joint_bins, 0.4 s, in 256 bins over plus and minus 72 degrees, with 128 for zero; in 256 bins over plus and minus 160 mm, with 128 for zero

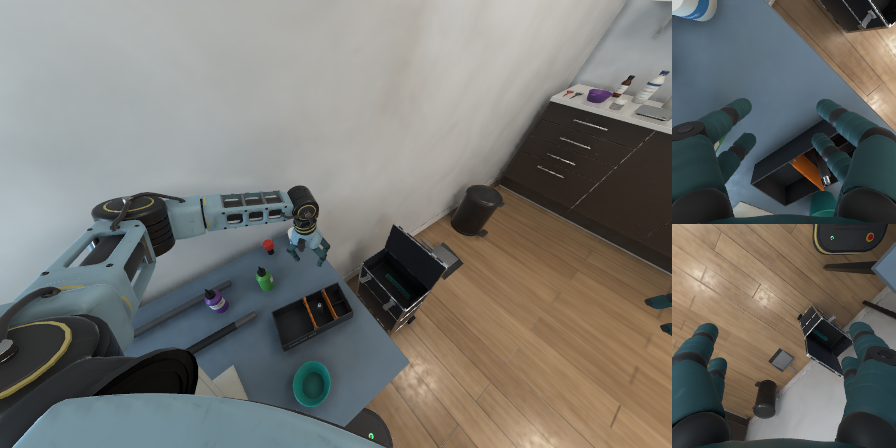R joints 18 107 -6 110 -70 97 108, 370 -433 1195, 0 0 -100, 0 100 0, 112, tips 19 -66 131, 19 66 131, -19 66 131, -19 -66 131. L joints 68 48 -89 93 -105 76 -40, 479 223 910, -1 0 -100, 5 -100 0, 56, tips 19 36 131, 19 -36 131, -19 -36 131, -19 36 131. Torso joints 802. Base. Head 18 48. Camera 128 23 1500, 63 21 -74, 31 -95 0

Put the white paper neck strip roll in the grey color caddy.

128 128 128 128 128 128 128 255 128 128 128 128 128 128 128 128 128 128 128 128 132 116 130 83 138 127 47 129 128 128 128 128 128 128 128 128 128 128 128 128 128 128 128 128 128 128
